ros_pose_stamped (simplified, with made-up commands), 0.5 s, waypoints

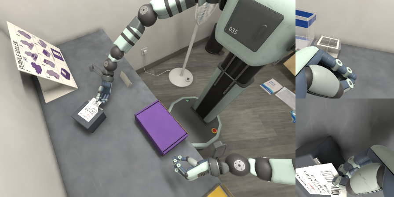R 676 -252 856, 79 62 -4, -3 -3 -100, 0, tips 13 34 104, 18 43 105, 4 43 105, -11 41 102. L 524 194 935, 30 -84 -46, -94 -34 0, 0, tips 11 -35 102, 18 -41 105, 3 -41 105, -11 -42 102. Base. Camera 651 198 1510, -27 -42 -86, -85 53 0
right_pose: {position: {x: 0.6757, y: -0.2520, z: 0.8555}, orientation: {x: -0.650, y: 0.316, z: -0.303, w: 0.622}}
right_gripper: {position: 0.0000}
right_thumb: {thumb_x: 0.0130, thumb_y: 0.0341, thumb_z: 0.1041}
right_index: {index_x: 0.0175, index_y: 0.0430, index_z: 0.1046}
right_middle: {middle_x: 0.0039, middle_y: 0.0432, middle_z: 0.1048}
right_ring: {ring_x: -0.0106, ring_y: 0.0407, ring_z: 0.1024}
left_pose: {position: {x: 0.5239, y: 0.1938, z: 0.9353}, orientation: {x: 0.700, y: -0.492, z: 0.423, w: 0.300}}
left_gripper: {position: 0.0000}
left_thumb: {thumb_x: 0.0109, thumb_y: -0.0355, thumb_z: 0.1023}
left_index: {index_x: 0.0180, index_y: -0.0413, index_z: 0.1051}
left_middle: {middle_x: 0.0029, middle_y: -0.0411, middle_z: 0.1045}
left_ring: {ring_x: -0.0106, ring_y: -0.0418, ring_z: 0.1021}
base: {forward: 0.0000, left: 0.0000, turn_left: 0.000}

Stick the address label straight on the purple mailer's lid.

right_pose: {position: {x: 0.6672, y: -0.2560, z: 0.8652}, orientation: {x: -0.650, y: 0.316, z: -0.303, w: 0.622}}
right_thumb: {thumb_x: 0.0132, thumb_y: 0.0453, thumb_z: 0.1005}
right_index: {index_x: 0.0169, index_y: 0.0368, index_z: 0.1024}
right_middle: {middle_x: 0.0041, middle_y: 0.0390, middle_z: 0.1040}
right_ring: {ring_x: -0.0099, ring_y: 0.0384, ring_z: 0.1012}
left_pose: {position: {x: 0.5238, y: 0.1936, z: 0.9355}, orientation: {x: 0.700, y: -0.492, z: 0.423, w: 0.300}}
left_thumb: {thumb_x: 0.0111, thumb_y: -0.0373, thumb_z: 0.1020}
left_index: {index_x: 0.0174, index_y: -0.0389, index_z: 0.1042}
left_middle: {middle_x: 0.0032, middle_y: -0.0408, middle_z: 0.1049}
base: {forward: -0.0001, left: 0.0000, turn_left: 0.000}
